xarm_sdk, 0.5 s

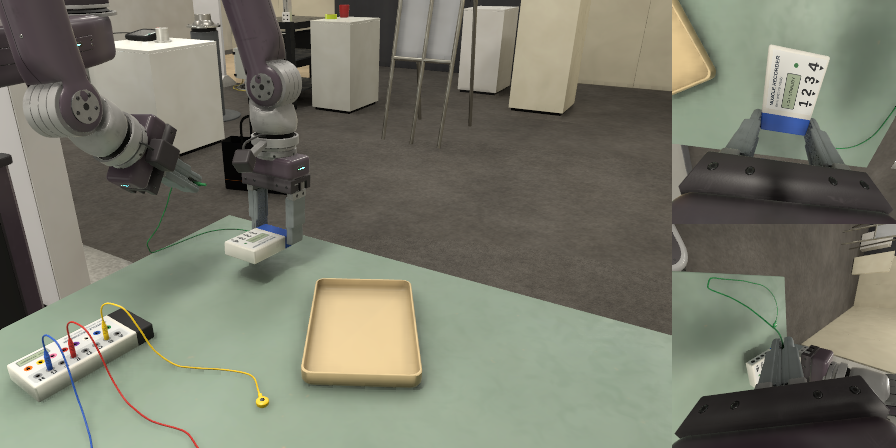R 374 21 143, 13 76 -64, -1 64 77, 4. L 482 85 53, 0 -6 -100, -97 22 -1, 59. Camera 856 -629 424, -33 85 -41, 93 36 -1
right.set_servo_cartesian([373.7, 21.2, 142.8, 129.8, 5.4, 174.8])
right.set_gripper_position(40)
left.set_servo_cartesian([481.9, 85.4, 53.4, -179.3, -3.6, -102.9])
left.set_gripper_position(538)

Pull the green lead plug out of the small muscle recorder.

right.set_servo_cartesian([371.6, 14.0, 142.2, 129.8, 5.4, 174.8])
right.set_gripper_position(4)
left.set_servo_cartesian([483.6, 85.0, 21.5, -179.5, 0.1, -104.2])
left.set_gripper_position(446)
